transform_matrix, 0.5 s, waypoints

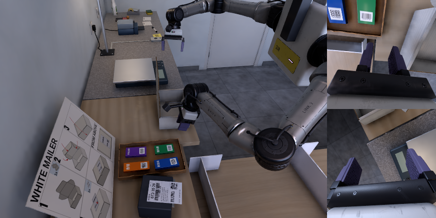R 558 -266 252, 6 42 -91, 99 -14 0, 94. L 530 187 112, 26 2 -97, 7 -100 0, 34. Camera 615 823 741, -1 -76 -65, -100 1 0
right matrix: 0.129 0.990 0.062 0.558 0.896 -0.143 0.420 -0.266 0.424 0.001 -0.905 0.252; gripper: 0.094
left matrix: 0.964 0.074 0.256 0.530 0.071 -0.997 0.018 0.187 0.257 0.001 -0.967 0.112; gripper: 0.034

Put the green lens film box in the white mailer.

right matrix: 0.129 0.990 0.061 0.558 0.897 -0.143 0.419 -0.266 0.424 0.001 -0.906 0.252
left matrix: 0.957 0.141 0.253 0.551 0.137 -0.990 0.034 0.233 0.256 0.002 -0.967 0.098; gripper: 0.059
